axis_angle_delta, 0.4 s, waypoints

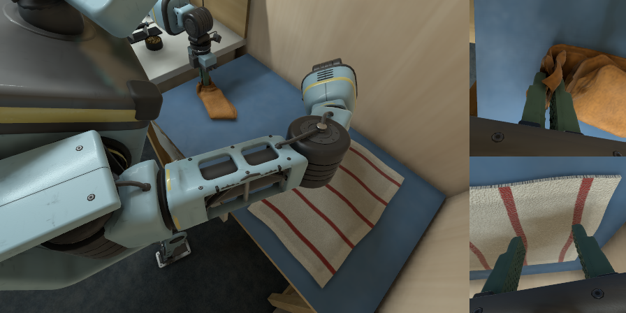R 681 -225 905, 23 -50 -84, 90 43 -1, 52. L 429 227 877, 0 -8 -100, 16 -98 8, 6. Base. Camera 166 -403 1426, 30 43 -85, 87 -49 6

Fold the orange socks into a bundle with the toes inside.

right position: 0.0 -0.1 0.0
left position: 0.2 -5.2 6.4; rotation: 0.98 0.21 0.00 4.6; gripper: 0.8
base: 0.0 0.0 0.0
